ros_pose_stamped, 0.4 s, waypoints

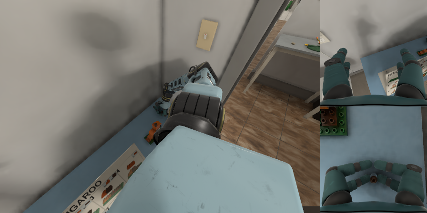R 287 -545 6, 16 38 -91, 92 -38 0, 2, tips 19 -10 107, 19 8 105, -19 14 109, -19 -14 109. L 423 236 438, 63 -52 -58, -63 -78 1, 112, tips 19 66 131, 19 -66 131, -19 -66 131, -19 66 131. Base. Head -67 50. Camera 82 -72 712, 25 -59 -76, -92 -39 0
right_pose: {position: {x: 0.2875, y: -0.5448, z: 0.0060}, orientation: {x: -0.814, y: -0.542, z: -0.174, w: 0.117}}
right_gripper: {position: 0.0022}
right_thumb: {thumb_x: 0.0186, thumb_y: -0.0100, thumb_z: 0.1068}
right_index: {index_x: 0.0186, index_y: 0.0085, index_z: 0.1053}
right_middle: {middle_x: -0.0186, middle_y: 0.0137, middle_z: 0.1090}
right_ring: {ring_x: -0.0186, ring_y: -0.0140, ring_z: 0.1091}
left_pose: {position: {x: 0.4228, y: 0.2364, z: 0.4376}, orientation: {x: 0.839, y: -0.293, z: 0.431, w: 0.158}}
left_gripper: {position: 0.1117}
left_thumb: {thumb_x: 0.0186, thumb_y: 0.0661, thumb_z: 0.1310}
left_index: {index_x: 0.0186, index_y: -0.0662, index_z: 0.1310}
left_middle: {middle_x: -0.0186, middle_y: -0.0662, middle_z: 0.1310}
left_ring: {ring_x: -0.0186, ring_y: 0.0661, ring_z: 0.1310}
base: {forward: 0.0000, left: 0.0000, turn_left: 0.000}
head: {pan: -1.165, tilt: 0.869}

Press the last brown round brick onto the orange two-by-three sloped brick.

right_pose: {position: {x: 0.2876, y: -0.5442, z: 0.0120}, orientation: {x: -0.814, y: -0.542, z: -0.174, w: 0.117}}
right_gripper: {position: 0.0095}
right_thumb: {thumb_x: 0.0186, thumb_y: -0.0125, thumb_z: 0.1089}
right_index: {index_x: 0.0186, index_y: 0.0129, index_z: 0.1087}
right_middle: {middle_x: -0.0186, middle_y: 0.0121, middle_z: 0.1089}
right_ring: {ring_x: -0.0186, ring_y: -0.0114, ring_z: 0.1098}
left_pose: {position: {x: 0.4230, y: 0.2364, z: 0.4375}, orientation: {x: 0.839, y: -0.293, z: 0.431, w: 0.158}}
head: {pan: -1.162, tilt: 0.869}
